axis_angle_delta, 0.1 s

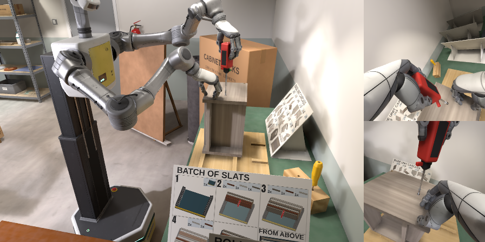R 682 -70 1077, 4 36 -93, 100 -2 3, 24, tips 15 31 134, 24 70 136, 7 71 135, -11 72 132. L 750 -35 1244, 1 0 -100, -82 57 -1, 35, tips 14 -25 134, 25 -75 135, 7 -76 135, -12 -66 130. Base. Camera 807 -1200 1509, -20 87 -45, 98 21 -3

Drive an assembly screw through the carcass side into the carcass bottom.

right position: 0.1 0.0 -1.6; rotation: 0.42 0.91 -0.02 2.1; gripper: 2.4; thumb: 0.0 0.0 0.0; index: 0.0 0.0 0.0; middle: 0.0 0.0 0.0; ring: -0.3 1.0 0.4
left position: 0.3 -0.1 -0.9; rotation: 0.31 0.52 -0.80 0.7; gripper: 2.0; thumb: -0.1 -5.0 -2.3; index: -0.3 3.0 -1.2; middle: 0.0 1.9 -0.7; ring: 0.0 -0.3 0.1
base: 0.0 0.0 0.0
